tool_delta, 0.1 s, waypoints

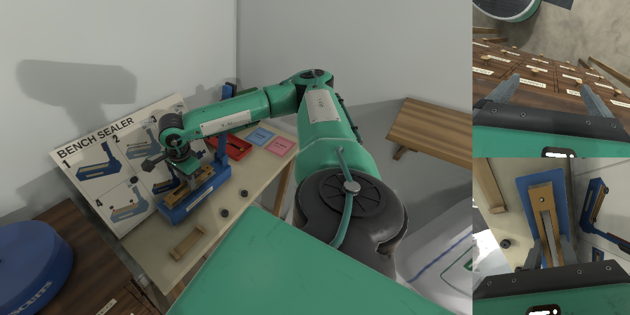R -152 539 458, 3 100 3, -77 1 63, 31. L -510 480 -246, 0 100 0, -56 0 -83, 110. Base. Head -56 43. Camera 628, 1 68 73, 100 -1 0

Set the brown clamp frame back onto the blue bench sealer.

R500500504499501500492 L500500500500500500500 B500500500 E500500
